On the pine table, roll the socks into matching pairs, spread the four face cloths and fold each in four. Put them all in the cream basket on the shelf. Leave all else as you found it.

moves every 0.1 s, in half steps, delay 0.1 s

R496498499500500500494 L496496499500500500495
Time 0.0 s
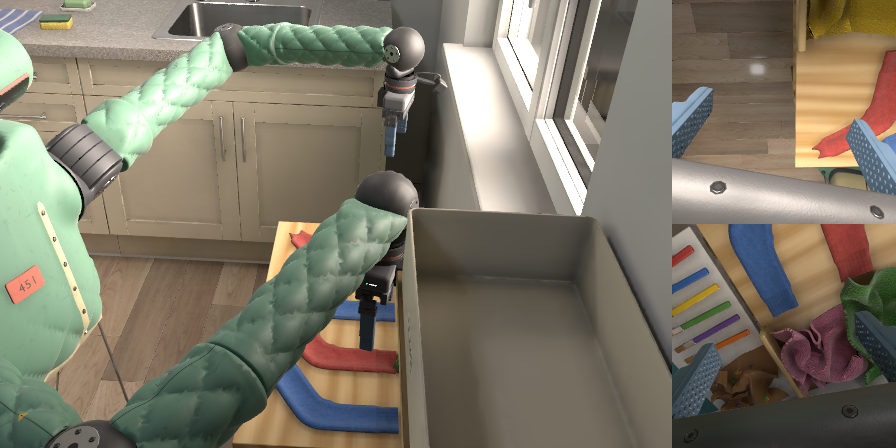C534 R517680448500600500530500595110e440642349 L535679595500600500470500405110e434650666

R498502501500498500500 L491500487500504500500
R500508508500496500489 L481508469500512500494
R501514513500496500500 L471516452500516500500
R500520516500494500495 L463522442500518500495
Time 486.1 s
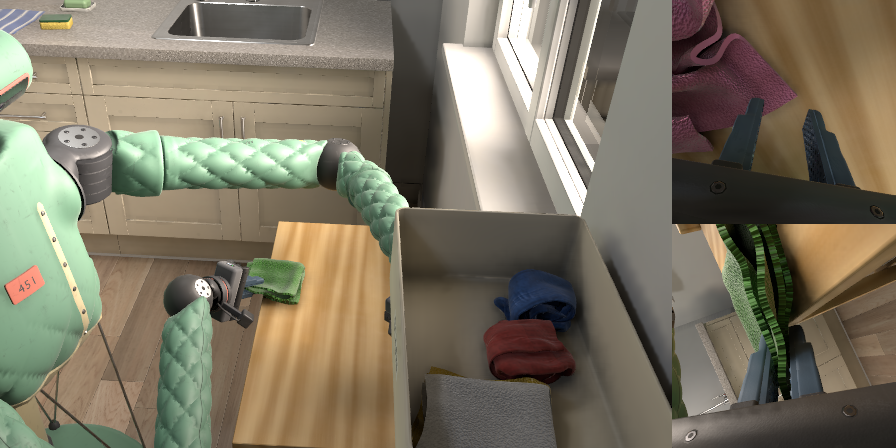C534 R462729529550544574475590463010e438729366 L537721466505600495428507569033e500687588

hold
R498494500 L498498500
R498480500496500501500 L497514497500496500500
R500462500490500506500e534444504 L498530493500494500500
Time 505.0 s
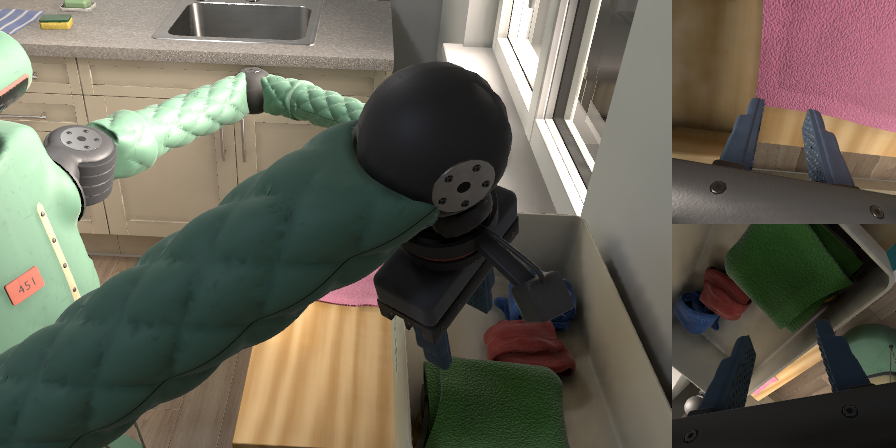C534 R523594354522594525437534430050e407616328 L533717571493600500401493509033e447676659

R492488508495504503500
hold
hold
R493498529499506504500e504480515
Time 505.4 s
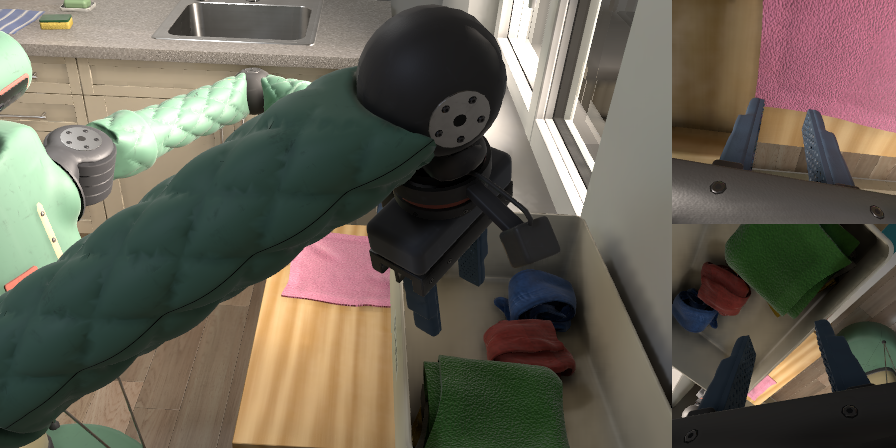C534 R522591356520596521434529430050e406609332 L533717570493600500401493509033e448676659

R485496562497512505497e500468518
R482492584494516507500
R484496583494516507500
R488500584494516507500e515470530 L499496498
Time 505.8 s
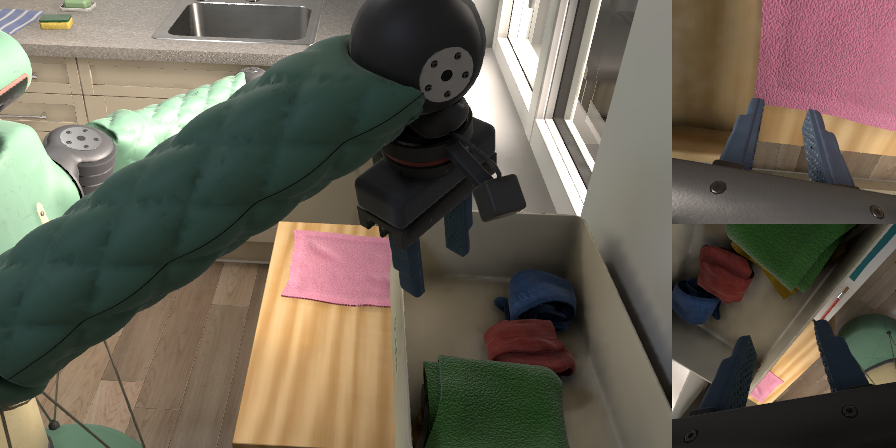C534 R520591369518597516427524436047e404603334 L532717571493600500401493509033e447676660

R487500585496516507500e508458537
R483496588496516507500e513460540
R482496590496514507500
R486498591494514507500
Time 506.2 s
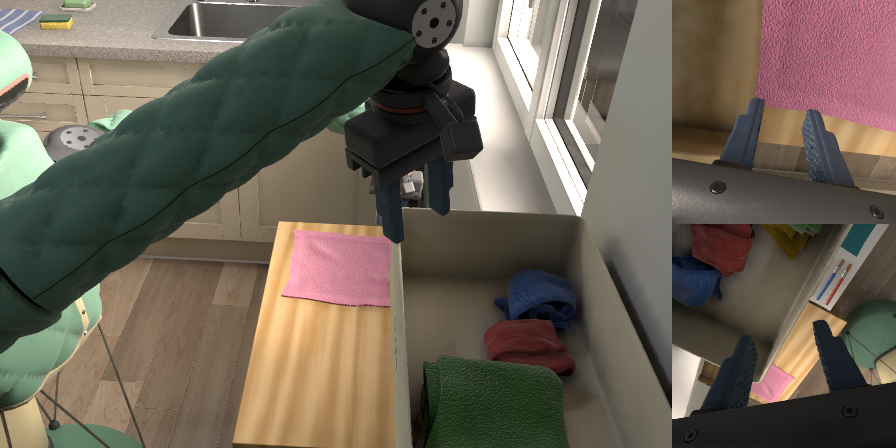C534 R517591390514599510418517445047e405594341 L532716571493600500401493509033e447676659

R486498589494516507497
R483498588496516507500
R482498584497516505500
R481502580497514505500
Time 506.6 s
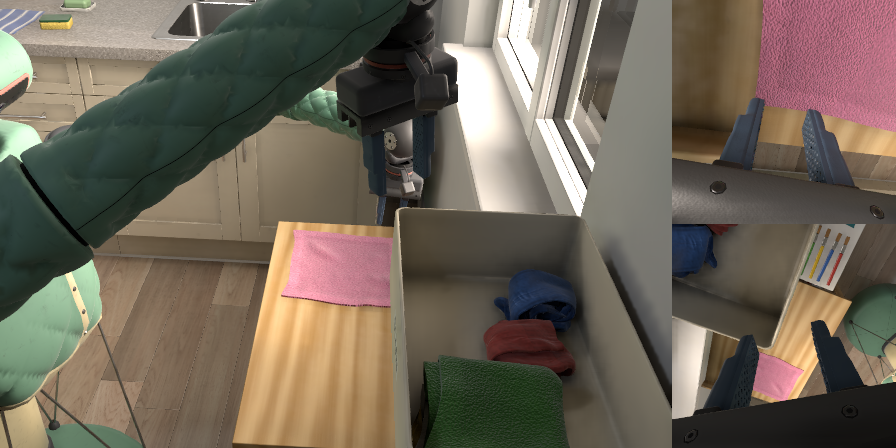C534 R515591407510599506413511453044e408590347 L533717571493600500401493509033e447676659

R479508579499510506500e524484539
R475520576499508504500
R473530578499510504500
R473540576499510504500
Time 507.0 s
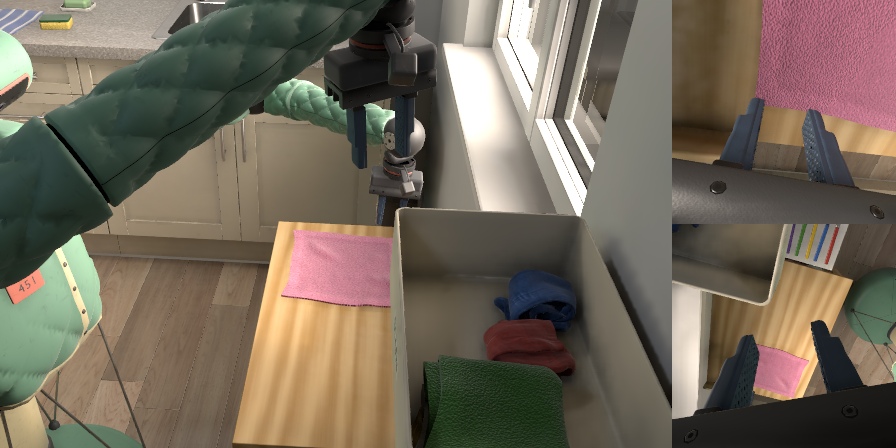C534 R510596426507600503408507461044e410586354 L532717571493600500401493509033e447676659

R473546576499510504500
R474554574499510506500
R474556572499508506500
R478560567499508504500
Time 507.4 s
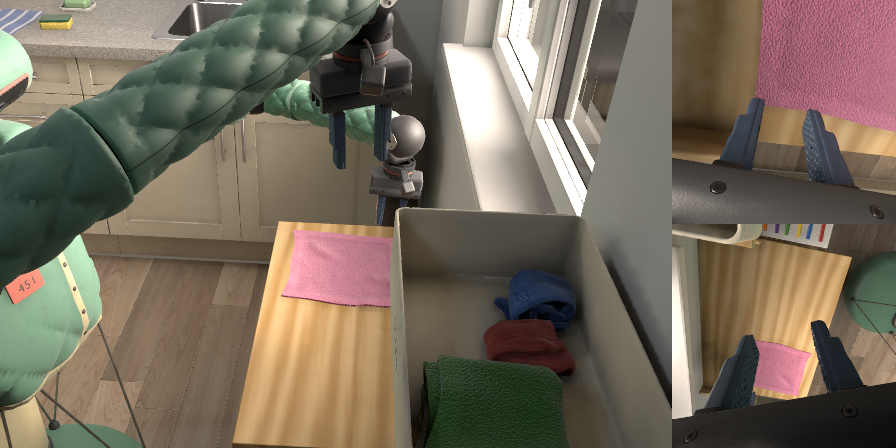C534 R506605440504600501406504467044e413585357 L533717571493600500401493509033e447676659

R480562565499510504500
R485560562501510504500
R492560560501508504500e537508534
R497562555499508504500
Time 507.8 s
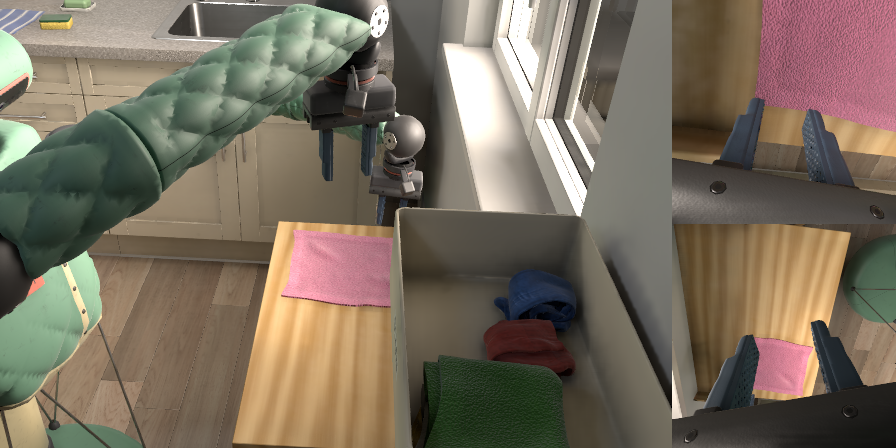C534 R503619454501600500404501473044e417586361 L533717571493600500401493509033e447676659

R500562551500506502497
R505570548500504500500
R506572545502504500500
R508576543502504500500
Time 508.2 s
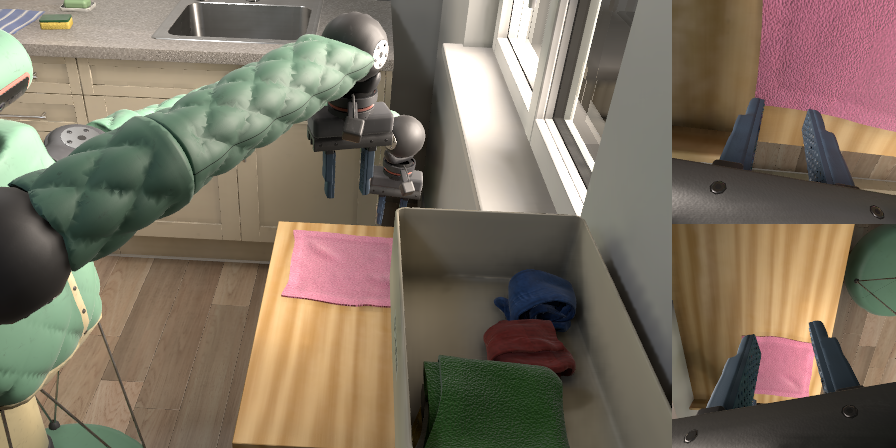C534 R504633465499600499403499477041e423588366 L533717571493600500401493509033e448676659

R509580541500504500500
R510584542500504502500
R513586540500506502496
R515586539502506500500
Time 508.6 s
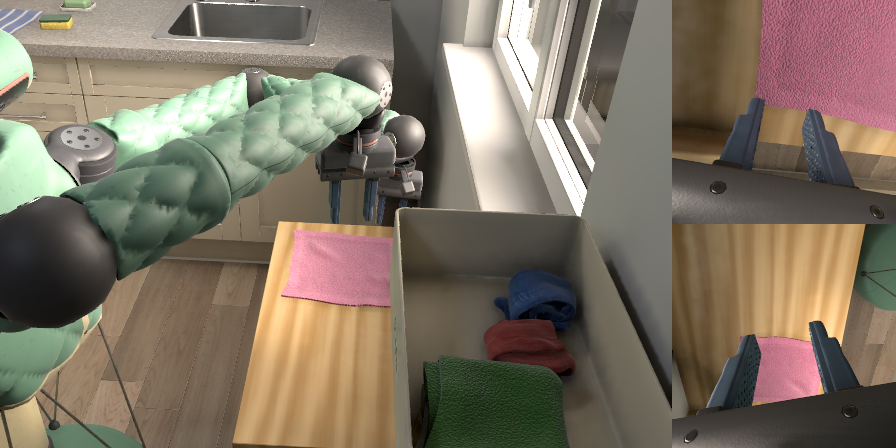C534 R507651474498600499402498480041e431593371 L533717571493600500401493509033e448676659

R515586539502504500495
R516584537500504500500
R515582539500504500500
R517578539500506500500
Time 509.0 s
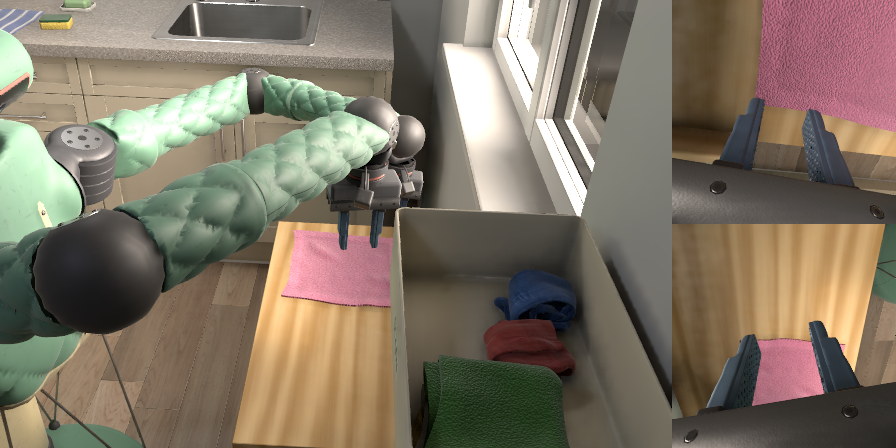C534 R511672483497600500401497484036e442602379 L533717571493600500401493509033e448676659

R517576539500506500497e544538548
R519570542500504500500e543538552
R519566542500504500500e543542552
R522564546502506500500e546546556
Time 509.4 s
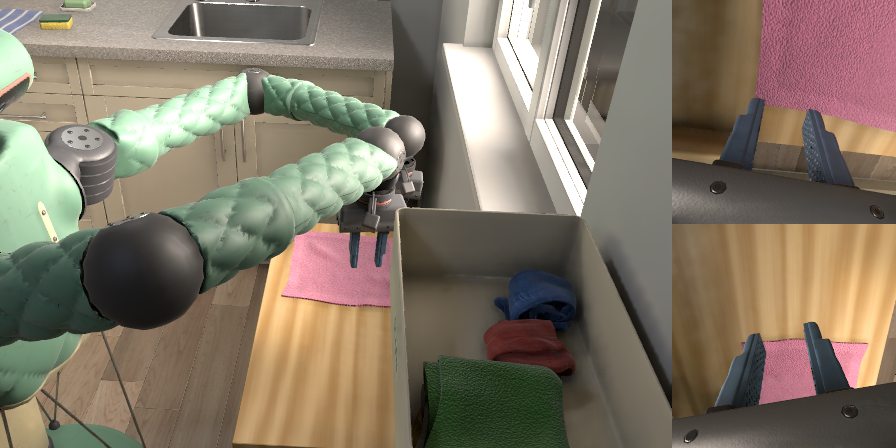C534 R515686491496600500401496487033e447606385 L532717571493600500401493509033e448676659

R525556549502506500500
R530556555500506502500
R535554558500506502500
R537552558
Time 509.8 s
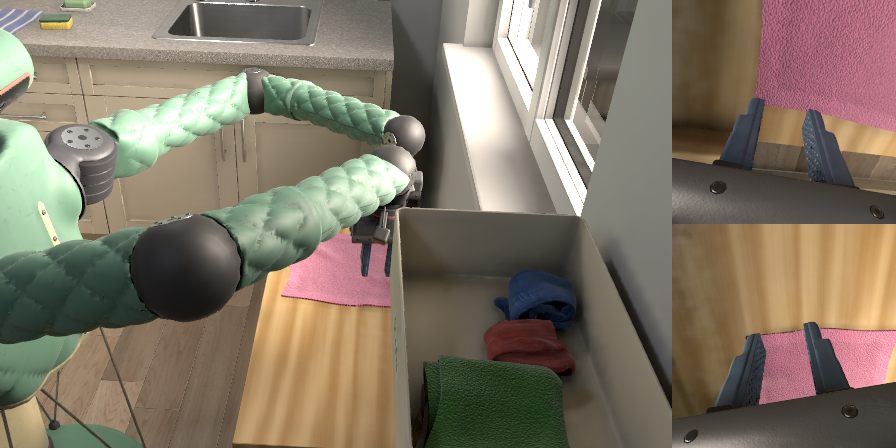C534 R521699502494600500401494492033e455614397 L533717571493600500401493509033e448675659

R536550556500504500500
R533546549500506500500
R528542544500506500500
R523540534500506500500 L500502498
